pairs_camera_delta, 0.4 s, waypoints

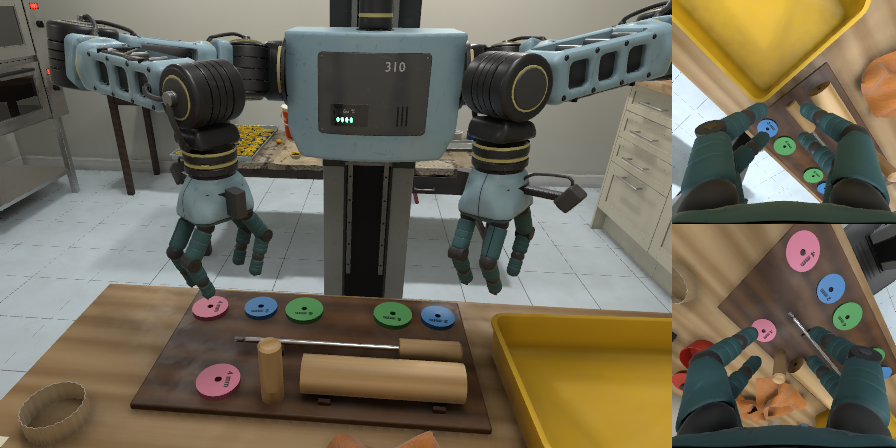R -143 60 576, -1 90 44, 69 -31 65, 53, tips 19 -34 131, 19 35 131, -19 35 131, -19 -35 131. L 191 57 559, 7 91 41, -69 34 -64, 33, tips 19 24 130, 19 -24 131, -19 -24 131, -19 25 131. Base. Camera 457, 1 -90 -44

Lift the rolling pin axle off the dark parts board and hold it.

R: position x=-33 y=+17 z=+60 rotation rx=+0.5 ry=-17.0 rz=-8.2 thumb thumb_x=+0 thumb_y=+0 thumb_z=+0 index index_x=+0 index_y=+0 index_z=+0 middle middle_x=+0 middle_y=+0 middle_z=+0 ring ring_x=+0 ring_y=+0 ring_z=+0 | L: position x=-34 y=+28 z=+18 rotation rx=-1.3 ry=-16.7 rz=-9.6 grip=+4 thumb thumb_x=+0 thumb_y=+2 thumb_z=+0 index index_x=+0 index_y=-2 index_z=+1 middle middle_x=+0 middle_y=-2 middle_z=+1 ring ring_x=+0 ring_y=+1 ring_z=+1 | base forward=+0 left=+0 turn_left=+0.0
